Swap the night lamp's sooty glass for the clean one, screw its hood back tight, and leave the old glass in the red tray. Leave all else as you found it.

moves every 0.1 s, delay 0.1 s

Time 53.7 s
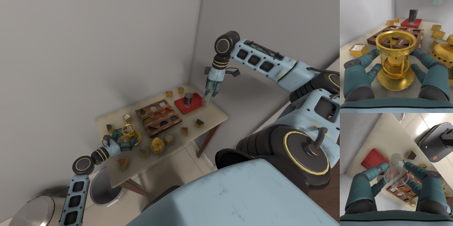C551 R549595363500600501476501403031t519477630i519524630m481525630r481474630e602552307 L447635322557527578581500441068t518542631i519458631m481458631r481543631e432619204 E467550

R438499474
R437499474e473490526
R437499474e468488528
R437498474500500501500
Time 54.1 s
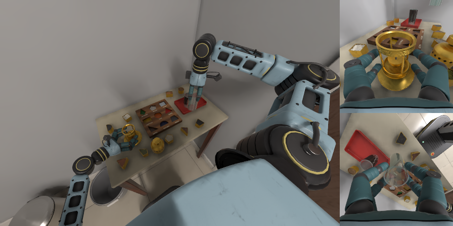C551 R528595354501600500477500403031t519477630i519524630m481525630r481474630e595550316 L448635322557527578581500441068t518542631i519458631m481458631r481543631e432619204 E467550

R438499474
R437499474
R437499474
R437499473e448490522
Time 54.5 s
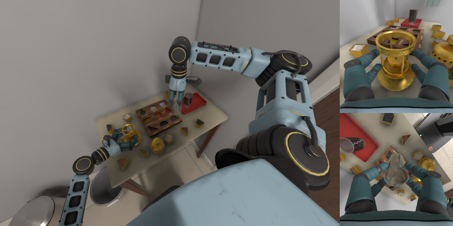C551 R503594345501600500477500403031t519477630i519524630m481525630r481474630e577545328 L448635322557527578581500441068t518542631i519458631m481458631r481543631e433619204 E467550

R437499473500499501500e447488518
R437499473
R438499474
R437499474
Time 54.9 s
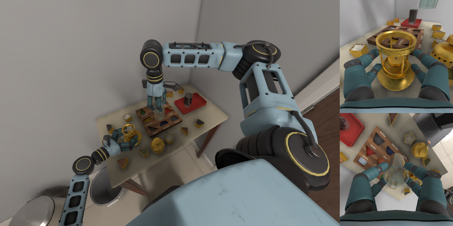C551 R485594337501600500478501403031t519477630i519524630m481525630r481474630e563542332 L448635322557527578581500441068t518542631i519458631m481458631r481543631e433619204 E467550

R437499474
R438499473
R439499474e439496492
R443501475e442496488
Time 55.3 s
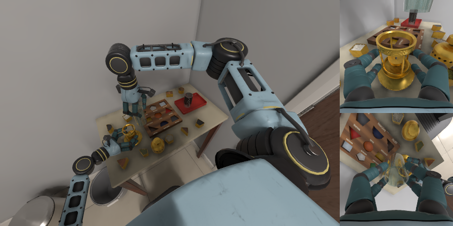C551 R461594328501600500478500402031t519477630i519524630m481525630r481474630e536540333 L448635322557527578581500441068t518542631i519458631m481458631r481543631e433619204 E467550

R458509482
R475515489
R490514495
hold
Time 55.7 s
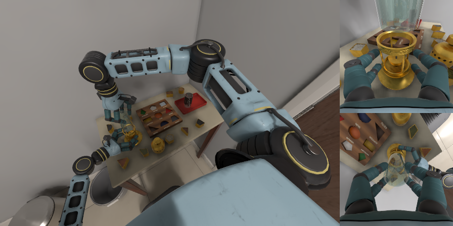C551 R449598323501600500478500403031t519477630i519524630m481525630r481474630e526541330 L448635322557527578581500441068t518542631i519458631m481458631r481543631e433619204 E467550

hold
hold
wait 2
R501500499
R502500499
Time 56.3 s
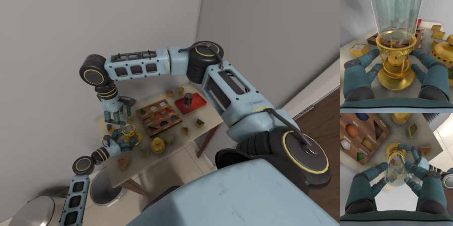C551 R449598323500600500478500403031t519477630i519524630m481525630r481474630e525542330 L448635322557527578581500441068t518542631i519458631m481458631r481543631e433619204 E467550

hold
hold
hold
R501503499
R500508499
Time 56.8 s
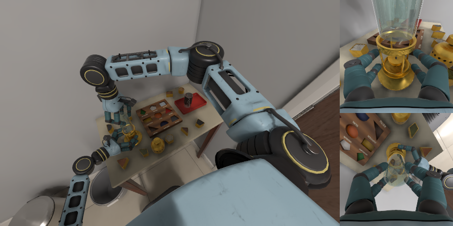C551 R449599323500600500478500403031t519477630i519524630m481525630r481474630e526542330 L448635322557527578581500441068t518542631i519458631m481458631r481543631e433619204 E467550

R500513499
R501516500
R501523500
R501530499
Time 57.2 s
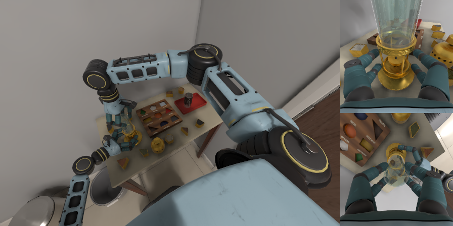C551 R449603323500600500478500403031t519477630i519524630m481525630r481474630e525544331 L448635322557527578581500441068t518542631i519458631m481458631r481543631e433619204 E467550

R501533498
R501530499i501486496m501483495r501519494
R501524499
R501517499
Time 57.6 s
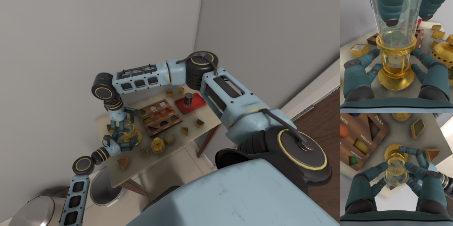C551 R449613323500600500478500403031t519477630i519524630m481525630r481474630e525549331 L448635322557527578581500441068t518542631i519458631m481458631r481543631e433619204 E467550

R501510499
Re497498499
hold
hold
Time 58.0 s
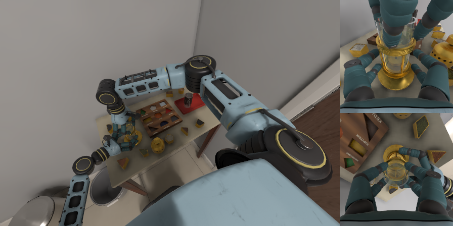C551 R449618323500600500478500403031t519477630i519524630m481525630r481474630e524551331 L448635322557527578581500441068t518542631i519458631m481458631r481543631e433619204 E467550

hold
R500500498500501500500t500506499i501489497m501487497r501515496
Rt500502500i500496499m500496499r500505499
Rt500499500i500501500m500501500r500499500
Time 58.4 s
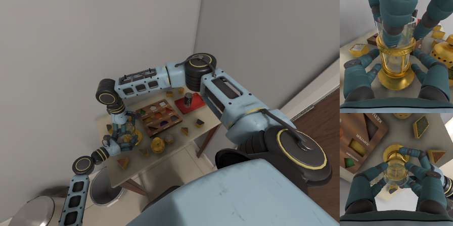C551 R449618323500600500477500403031t519476630i519524630m481525630r481474630e524550331 L448635322557527578581500441068t518542631i519458631m481458631r481543631e433619204 E467550

R500499499500499500500t500497500i500503500m500503500r500497500
R501491499t500496500i500505500m500505500r500496500
R501481499500498500500t500483500i500518500m500518500r500484500
R505470497500496500500t500483500m500515500r500484500
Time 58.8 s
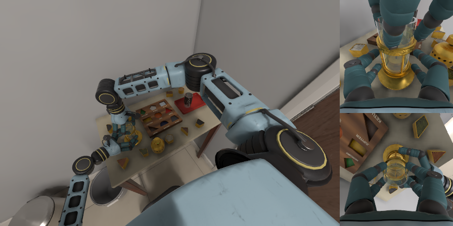C551 R449617323500600500478500403038t519473630i519527630m481528630r481470631e524549331 L448635322557527578581500441068t518542631i519458631m481458631r481543631e433619204 E467550

R510466495500492500500t500488500i500512500r500490500
R518476494500486500500t500497500m500504500r500497500
R523490492500482500500
R526501491500479499500
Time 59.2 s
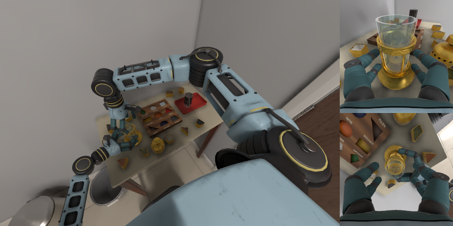C551 R452607322499600500486500401068t519457631i519542630m481542631r481457631e528545332 L448635322557527578581500441068t518542631i519458631m481458631r481543631e433619204 E467550

R527505490500478499500
R527506490499478499500
R527506490499478500500
R527506489500478500500e522500503
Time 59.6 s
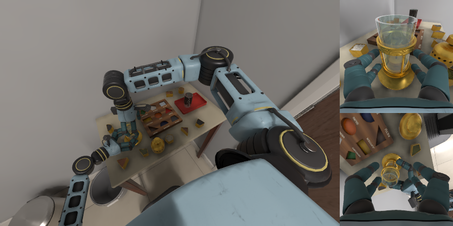C551 R461608319500600500512500401069t519458631i519542630m481543631r481457631e536546334 L448635322557527578581500441068t518542631i519458631m481458631r481543631e433619204 E467550

R528505489500478500500
R527505489500478499500
R527505490500478499500
R527506490500478499500
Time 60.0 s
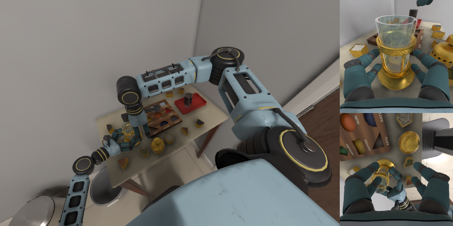C551 R472611315499600500542501409069t519458631i519542630m481543631r481457631e546547335 L448635322557527578581500441068t518542631i519458631m481458631r481543631e433619204 E467550

R527506490500479499500
R526505490500479500500
R524506490499480500500
R518511493499485500500
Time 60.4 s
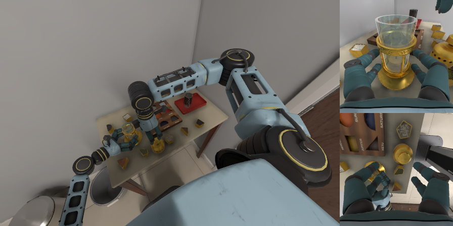C551 R481613312499600500564501423069t519458631i519542630m481543631r481457631e554548335 L448635322557527578581500441068t518542631i519458631m481458631r481543631e433619204 E467550

R511516496500492499500
R505513498500497499500
hold
hold
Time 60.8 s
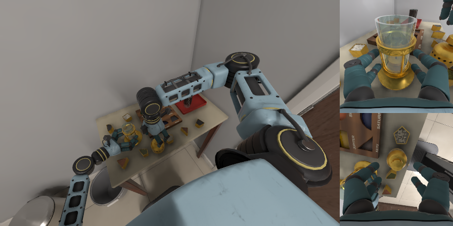C551 R485617311500600500572500430069t519458631i519542630m481543631r481457631e556550335 L448635322557527578581500441068t518542631i519458631m481458631r481543631e433619204 E467550

hold
R500508498 Lt500494500i500506500m500506500r500494500
R501518498e496505500 Lt500487500i500512500m500512500r500488500
R501528499e495508501 L500500499t500488500i500512500m500512500r500488500
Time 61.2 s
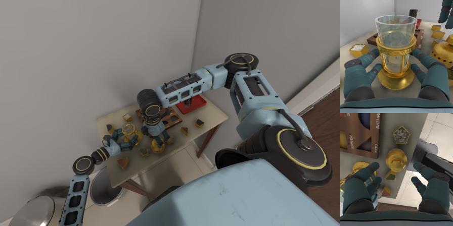C551 R485619311500600500572500430069t519458631i519542630m481543631r481457631e556551335 L448635322557527578581500441062t518539631i519461631m481460631r481540631e433619204 E467550

R501534499 Lt500499500i500503500m500504500r500496500
R501538499 Lt500494499i500513498m500518498r500482498
R500538499 Lt500483495i500528491m500534491r500466491
R500532499 Lt500475492i500538485m500545485r500455484
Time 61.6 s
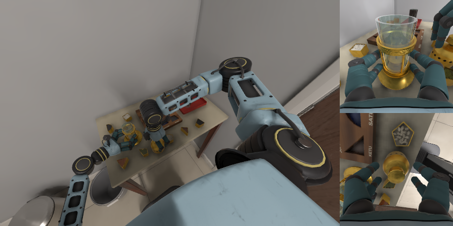C551 R485631311500600499572499430069t519458631i519542630m481543631r481457631e554554335 L448635322557527578581500441047t518531631i519469631m481461631r481538631e433619204 E467550

R501524499
R500513499
R500506498 Lt500478493m500544484
hold
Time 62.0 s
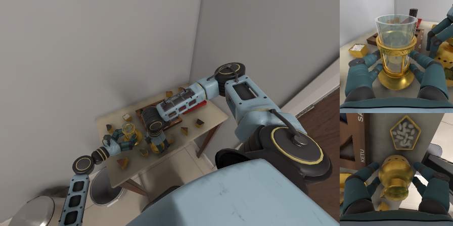C551 R485639310500600499572499430069t519458631i519542630m481543631r481457631e553559334 L448635322557528578581500441044t518530630i519470631m481462631r481537631e432619204 E467550

Rt500507500i500493500m500493500r500506500
R500499499t500513500i500487500m500487500r500512500
Rr500512500
Rt500506499i500490499m500491499r500510499
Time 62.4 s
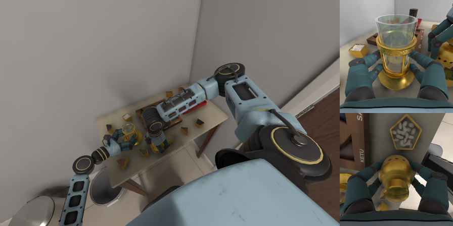C551 R485639310500600500572500430055t519465631i519536631m481536631r481463631e553559334 L448635322557528578581500441044t518530630i519470631m481462631r481537631e432619204 E467550

Rt500515497i500474495m500475495r500524495
Rt500525493i500460486m500460486r500539487
Rt499527492i500458484m500458484r500541485
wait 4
R499499499
hold
hold
hold
R500490498
R500479498
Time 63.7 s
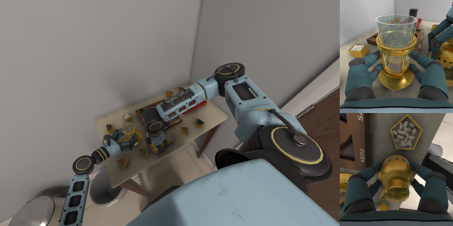C551 R485639311500600500572500430052t519466630i519534631m481535631r481465631e552559334 L448635322557528578581500441044t518530630i519470631m481462631r481537631e432619204 E467550

R500464499
R499452499
R497443500500499500500e505474500 Le500499500
R494441500500496500500e500473499
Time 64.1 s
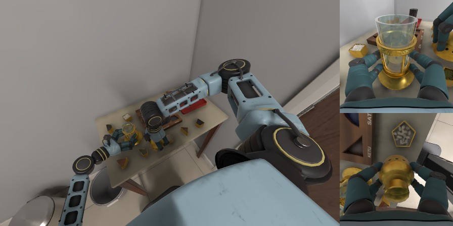C551 R485629311500600500571500430052t519466630i519534631m481535631r481465631e555555335 L448635322557528578581500441044t518530630i519470631m481462631r481537631e432619204 E467550

R484448504500491500500e491475500
R474459508500485499500e480483501
R465472511500481499500e470489501
R461483513500479499500e465494500
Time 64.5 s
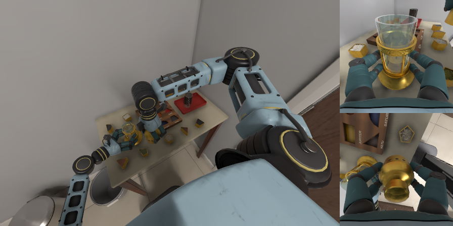C551 R480611312499600500578500437052t519466630i519534631m481535631r481465631e552546335 L448635322557528578581500441044t518530630i519470631m481462631r481537631e432619204 E467550

R460488513500478500500
R460489513500478501500
R460489513501478501500
R460490513501478501500
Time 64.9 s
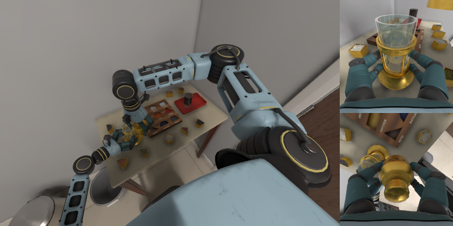C551 R467606317501600499591499459052t519466630i519534631m481535631r481465631e540545334 L448635322557528578581500441044t519530630i519470631m481462631r481537631e432619204 E467550

R461493513501479501500
R464498512501480501500
R475510509501486501500
R486522505
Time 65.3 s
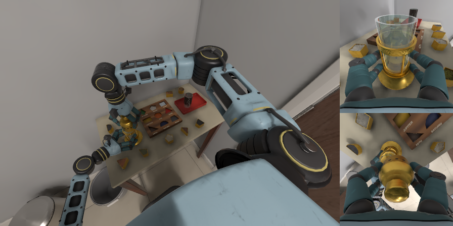C551 R453603322501600499599499484052t519466630i519534631m481535631r481465631e528545332 L448635322557527578581500441044t519530630i519470631m481462631r481537631e433619204 E467550

R495529501e495511499
R499528500
R501523499
R501518498
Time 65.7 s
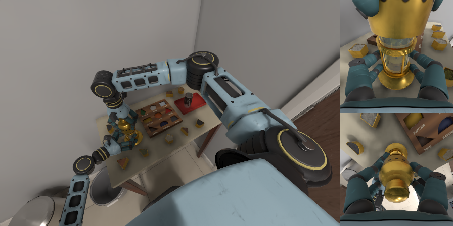C551 R449612323500600500600500490052t519466630i519534631m481535631r481465631e525549331 L448635322557527578581500441044t519530630i519470631m481462631r481537631e432619204 E467550

hold
R500504498500499500500
hold
hold
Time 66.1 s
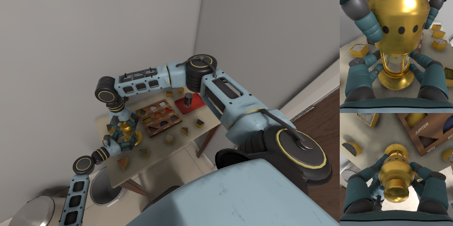C551 R449616324500600500600500490052t519466630i519534631m481534631r481465631e525551331 L448635322557527578581500441044t519530630i519470631m481462631r481537631e433619204 E467550

hold
hold
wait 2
R502502498500523500500
R502502498500545500500
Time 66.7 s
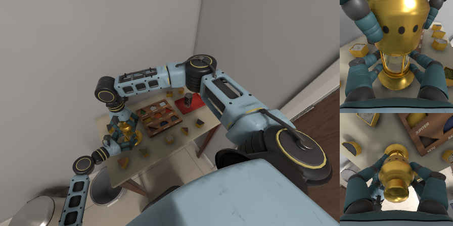C551 R449616324500600500599500490052t519466630i519534631m481534631r481465631e525551331 L448635322556528578581500441044t519530630i519470631m481462631r481537631e433619204 E467550

R502502498500562500500e500500500
R502502498500566500500
R502502498500568500500
R501502498500568500500e500500500
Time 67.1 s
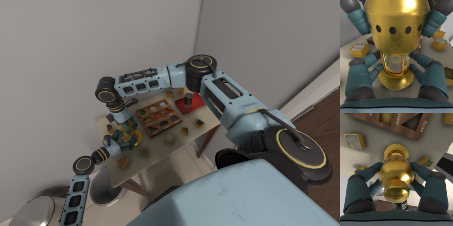C551 R449616324500600500569500428052t519466630i519534631m481534631r481465631e525551331 L448636322557528578581500441044t519530630i519470631m481462631r481537631e433619204 E467550

R501502499500568500500
R501502498500567499500e499498499
R501502498500567499500
R501502498500568499500
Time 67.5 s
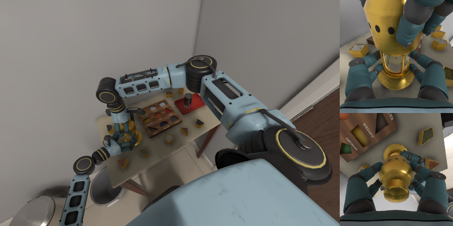C551 R449617324500600500495500400052t519466630i519534631m481534631r481465631e525551331 L448636322557528578581500441044t519530630i519470631m481462631r481537631e433619204 E467550

R501502499501568500500e497497499
R500502499500568500500
R500502499500567499500
R500502499500568499500
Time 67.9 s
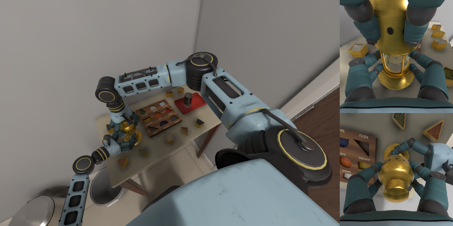C551 R449616324499600500424499436052t519466630i519534631m481534631r481465631e525549331 L448635322557528578581500441044t519530630i519470631m481462631r481537631e432619204 E467550

R500502499500568499500e497498499
R501502499500568500500
R501502499500567500500
R501502499500567500500
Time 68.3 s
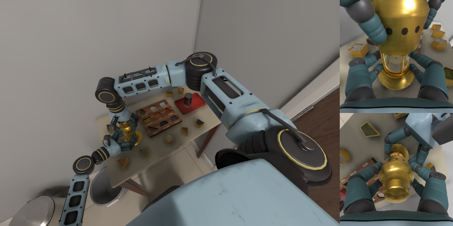C551 R449617324499600500401499511052t519466630i519534631m481534631r481465631e524549331 L448635322557528578581500441044t519530630i519470631m481462631r481537631e432619204 E467550

R501502499499568499500e497499499
R501502499499568500500
R501502499499568500500
R501502499500568500500e500500500
